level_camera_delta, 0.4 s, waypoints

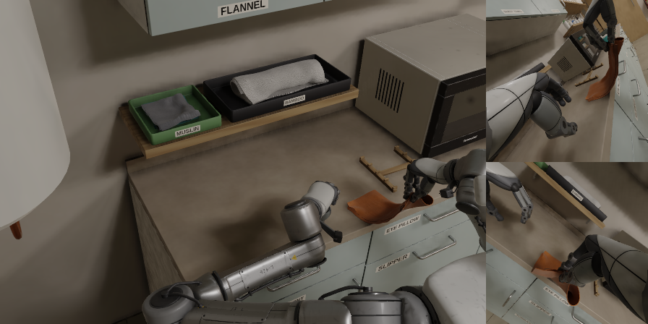R 434 862 987, -10 98 18, -51 -21 83, 0, tips 17 42 136, 27 54 136, 7 56 137, -11 52 132. L 211 895 964, 16 88 45, -41 47 -78, 45, tips 14 -20 134, 25 -81 135, 7 -81 135, -11 -82 131. Base. Camera 996, 0 61 80, 100 1 0

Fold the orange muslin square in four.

R501491499489500494500t503522492i495488495m499492496r500500500 L500500500500500500501t500500500i500500500m500500499r500500500 B500500500
